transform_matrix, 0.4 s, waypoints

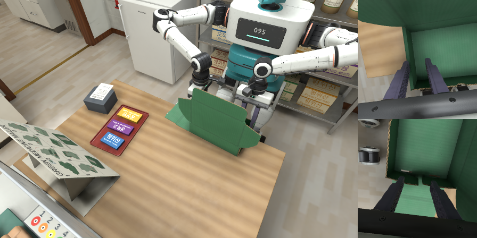R 457 -113 881, -1 0 -100, 100 -2 -1, 59. L 461 107 903, 24 5 -97, -3 -100 -6, 36. Base. Camera 1057 178 1620, -52 -36 -77, -53 85 -4
right matrix: 0.025 1.000 -0.007 0.457 1.000 -0.025 0.005 -0.113 0.005 -0.007 -1.000 0.881; gripper: 0.059
left matrix: 0.970 -0.033 0.240 0.461 -0.047 -0.997 0.053 0.107 0.238 -0.063 -0.969 0.903; gripper: 0.036
base: 0.000 0.000 0.000

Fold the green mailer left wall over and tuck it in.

right matrix: 0.025 1.000 -0.009 0.457 1.000 -0.025 0.003 -0.114 0.003 -0.009 -1.000 0.875; gripper: 0.060
left matrix: 0.965 -0.038 0.258 0.467 -0.041 -0.999 0.003 0.106 0.258 -0.013 -0.966 0.880
